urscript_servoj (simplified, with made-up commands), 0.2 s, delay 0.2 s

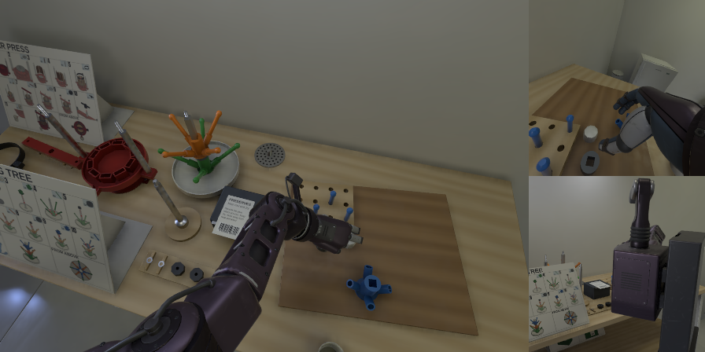R joints -11 102 -26 68 60 -58 135, 295 -756 152, 27 -34 -90, -60 -79 12, 54, tips 13 6 105, 19 73 105, 5 73 105, -8 34 55, -18 33 50. Torso joints 650. Base. Camera 71 -570 747, 56 -9 -83, -22 -97 -5
servoj([-0.1934, 1.7828, -0.4510, 1.1861, 1.0396, -1.0090, 2.3514])
rq_move(84)
set_thumb([0.013, 0.006, 0.105])
set_index([0.019, 0.073, 0.105])
set_middle([0.005, 0.073, 0.105])
set_ring([-0.008, 0.034, 0.055])
set_little([-0.018, 0.033, 0.050])
set_torso([0.650])
set_base([0.000, 0.000, 0.0000])

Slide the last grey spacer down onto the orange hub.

servoj([-0.1273, 1.4169, -0.1918, 1.1118, 0.6354, -1.0741, 2.4536])
set_middle([0.005, 0.072, 0.105])
set_little([-0.018, 0.033, 0.049])
set_base([0.000, 0.000, -0.0001])
